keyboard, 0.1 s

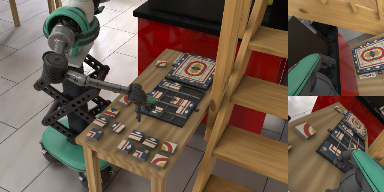R 4 1023 1239, 1 100 0, 44 -1 90, 63, tips 15 8 124, 24 85 125, 6 85 126, -9 40 66, -21 39 60. L 140 699 1894, 0 100 0, -99 0 15, 96, tips 15 12 123, 21 -106 124, 4 -106 125, -13 -107 122, -28 -104 102. Camera 1081, 0 60 80, 100 -1 0

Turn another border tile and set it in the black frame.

R> a7 f3 s21
